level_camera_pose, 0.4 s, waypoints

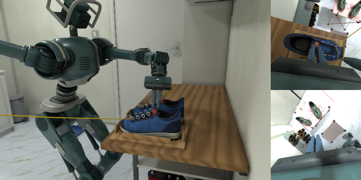R -522 164 501, -6 96 -27, -54 19 82, 4. L 77 296 819, -15 87 -47, -96 0 30, 8. Base. Camera 435, -1 27 96, 100 3 0
R369541375494596473446519582004 L519574455485587453404500530008 B500500500

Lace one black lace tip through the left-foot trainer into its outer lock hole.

R354536365488595471446519582000 L519576455486588454404500529009
